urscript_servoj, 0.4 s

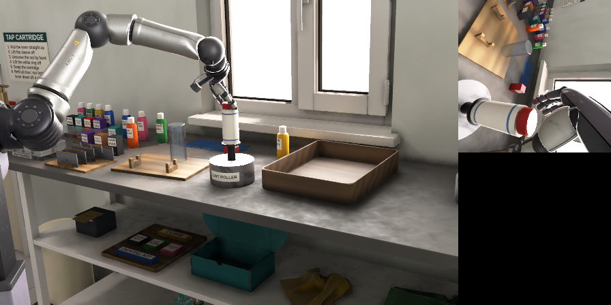R joints 144 21 -86 87 -95 72 39, 312 -621 228, 14 -48 -87, 96 29 0, 71, tips 13 -2 104, 17 81 105, 3 81 105, -11 80 102. Torso joints 730. Base. Camera -1156 -516 509, 96 -7 -28, -8 -100 -4
servoj([2.5093, 0.3739, -1.5011, 1.5212, -1.6535, 1.2498, 0.6841])
rq_move(31)
set_thumb([0.013, -0.002, 0.104])
set_index([0.017, 0.081, 0.105])
set_middle([0.003, 0.081, 0.105])
set_ring([-0.011, 0.080, 0.102])
set_torso([0.730])
set_base([0.000, 0.000, 0.0000])

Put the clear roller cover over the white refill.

servoj([2.5450, 0.2488, -1.5383, 1.5452, -1.7122, 1.3153, 0.7649])
set_thumb([0.013, -0.003, 0.104])
set_index([0.018, 0.080, 0.105])
set_base([0.000, 0.000, -0.0002])
